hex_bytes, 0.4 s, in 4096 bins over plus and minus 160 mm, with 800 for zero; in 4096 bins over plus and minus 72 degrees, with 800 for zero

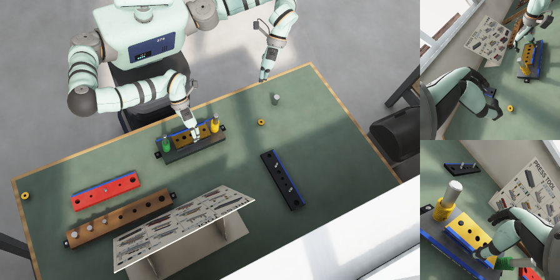R -20 1132 605, 2 100 2, 44 0 -90, 69, tips 13 -1 105, 20 80 106, 5 81 105. L 219 988 747, -9 100 -1, 20 3 98, 19, tips 13 -17 90, 14 -61 91, 5 -37 63. Base. Camera 1229, 4 89 45, 100 -4 0

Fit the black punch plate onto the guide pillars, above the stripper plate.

7FB7FD803800800800253800800800800800800800800800800800800800800800A0B80D86688D80E76D8997F37CD8F2800800800
